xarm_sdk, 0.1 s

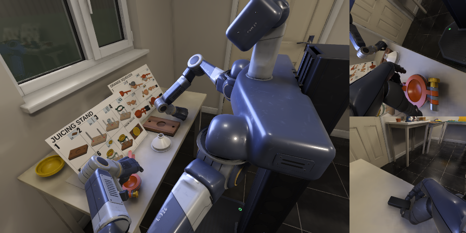R 404 -395 14, 17 -56 -81, -96 -30 0, 8, tips 16 30 124, 15 63 125, 6 44 65, -9 41 57, -21 40 52. L 424 178 64, 28 -12 -95, 37 93 -1, 71, tips 15 12 123, 15 -105 124, 7 -44 74, -10 -40 66, -21 -39 59. Base. Camera 75 511 671, 32 -76 -57, -93 -37 -3
right.set_servo_cartesian([404.1, -395.0, 14.2, 180.0, -35.8, -72.8])
right.set_gripper_position(73)
right.move_thumb(15.7, 30.0, 124.0)
right.move_index(15.2, 62.7, 125.3)
right.move_middle(6.3, 43.8, 65.4)
right.move_ring(-9.4, 40.6, 57.3)
right.move_little(-21.0, 39.7, 52.3)
left.set_servo_cartesian([423.9, 178.5, 63.9, -179.7, 17.9, 158.2])
left.set_gripper_position(629)
left.move_thumb(15.3, 11.8, 123.2)
left.move_index(15.0, -104.9, 123.9)
left.move_middle(6.7, -43.7, 74.0)
left.move_ring(-9.7, -39.9, 66.0)
left.move_little(-21.4, -39.1, 59.5)
base.move(0.0, 0.0, 0.0)

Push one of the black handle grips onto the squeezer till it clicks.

right.set_servo_cartesian([404.2, -395.0, 14.1, 180.0, -35.9, -72.8])
right.set_gripper_position(0)
right.move_thumb(16.8, 43.3, 120.2)
right.move_index(17.3, 48.7, 121.1)
right.move_middle(6.3, 43.8, 63.4)
right.move_ring(-9.5, 41.0, 56.7)
right.move_little(-20.6, 39.8, 52.1)
left.set_servo_cartesian([423.8, 178.6, 46.3, -179.8, 17.9, 158.1])
left.set_gripper_position(625)
left.move_thumb(15.3, 11.7, 123.4)
left.move_index(15.2, -104.1, 123.6)
left.move_middle(6.6, -43.8, 73.4)
left.move_ring(-9.7, -39.9, 66.1)
left.move_little(-21.1, -39.1, 59.0)
base.move(0.1, 0.0, 0.0)
